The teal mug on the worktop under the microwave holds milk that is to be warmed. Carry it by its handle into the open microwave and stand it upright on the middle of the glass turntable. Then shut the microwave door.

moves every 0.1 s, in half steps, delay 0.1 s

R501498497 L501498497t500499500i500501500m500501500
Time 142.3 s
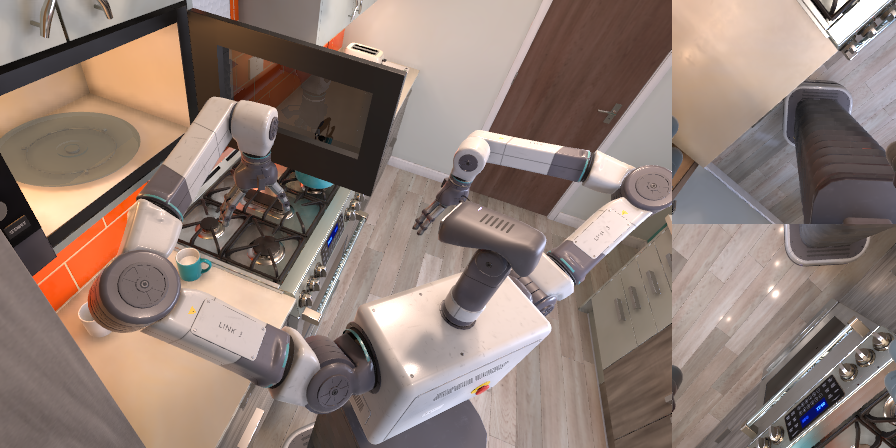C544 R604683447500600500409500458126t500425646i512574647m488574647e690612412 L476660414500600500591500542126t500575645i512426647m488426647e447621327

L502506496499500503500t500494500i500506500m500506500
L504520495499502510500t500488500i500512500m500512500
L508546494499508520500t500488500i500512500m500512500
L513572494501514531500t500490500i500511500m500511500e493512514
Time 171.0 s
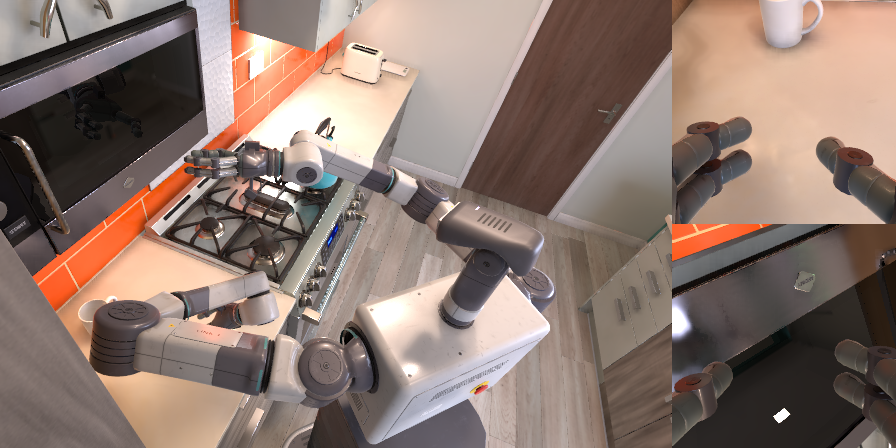C544 R444629417401498486514465407065t500458645i512540646m488540646e587664447 L439755392421561510521511597040t500529645i512472646m488472646e434663332

done
